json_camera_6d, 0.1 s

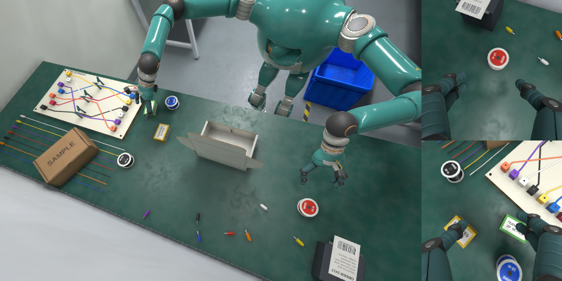R -301 -141 869, -34 56 76, -47 -80 38, 85, tips 0 -51 145, 12 50 147, -12 51 147. L 374 142 667, 9 79 60, -99 1 13, 84, tips 0 51 145, 12 -50 146, -12 -50 147. Base. Camera 824, -12 -39 -91
{"right": {"position": [-0.301, -0.141, 0.869], "rotation": [-0.814, 0.231, -0.533, -0.473, -0.795, 0.379], "gripper": 0.085, "thumb": [0.000, -0.051, 0.145], "index": [0.012, 0.050, 0.147], "middle": [-0.012, 0.051, 0.147]}, "left": {"position": [0.374, 0.142, 0.667], "rotation": [-0.102, 0.610, -0.786, -0.991, 0.008, 0.135], "gripper": 0.084, "thumb": [0.000, 0.051, 0.145], "index": [0.012, -0.050, 0.146], "middle": [-0.012, -0.050, 0.147]}, "base": [0.000, 0.000, 0.000]}

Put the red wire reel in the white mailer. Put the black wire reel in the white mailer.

{"right": {"position": [-0.301, -0.141, 0.869], "rotation": [-0.814, 0.231, -0.532, -0.473, -0.795, 0.379], "gripper": 0.084, "thumb": [0.000, -0.051, 0.145], "index": [0.012, 0.051, 0.146], "middle": [-0.012, 0.051, 0.147]}, "left": {"position": [0.374, 0.142, 0.667], "rotation": [-0.103, 0.610, -0.786, -0.991, 0.008, 0.135], "gripper": 0.084, "thumb": [0.000, 0.051, 0.145], "index": [0.012, -0.050, 0.146], "middle": [-0.012, -0.050, 0.147]}, "base": [0.010, -0.009, 0.015]}
